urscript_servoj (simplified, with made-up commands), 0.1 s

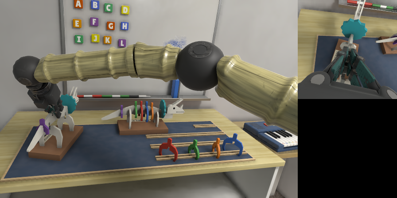R joints 106 -16 56 42 90 77 92, 1004 203 148, 51 -35 -79, -57 -82 -1, 8. Torso joints 500. Base. Camera 186 316 485, 79 -51 -33, -52 -85 8
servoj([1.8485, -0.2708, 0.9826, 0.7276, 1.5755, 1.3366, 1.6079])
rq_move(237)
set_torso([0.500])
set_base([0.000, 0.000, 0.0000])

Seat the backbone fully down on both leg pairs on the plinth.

servoj([1.8390, -0.2666, 0.9772, 0.7410, 1.5714, 1.3318, 1.6076])
rq_move(255)
set_base([0.000, 0.000, -0.0002])
